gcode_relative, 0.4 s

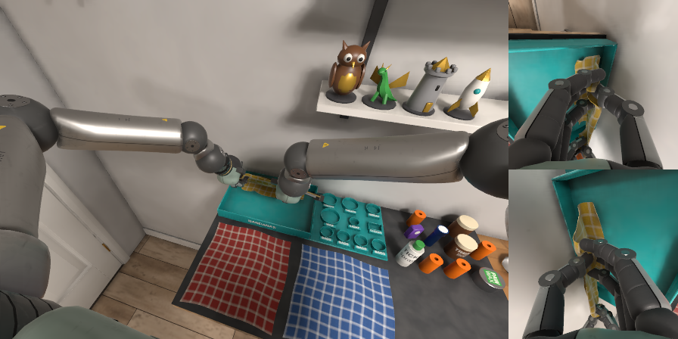R 628 68 91, 57 9 -82, -82 6 -57, 0, tips 0 -9 145, 23 -8 143, 0 7 149, -23 -4 144. L 637 244 94, 57 -9 -81, 82 6 57, 0, tips 0 5 145, 23 6 143, 0 -11 150, -23 4 144. Base. Camera 134 28 650, 69 22 -69, 31 -95 0

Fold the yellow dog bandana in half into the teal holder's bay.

T1 G91 G1 X-4.7 Y-0.2 Z-2.3 A0.1 B1.3 C0.1 S0.0
T2 G91 G1 X-7.0 Y-0.1 Z-1.3 A-0.2 B1.0 C0.1 S0.0
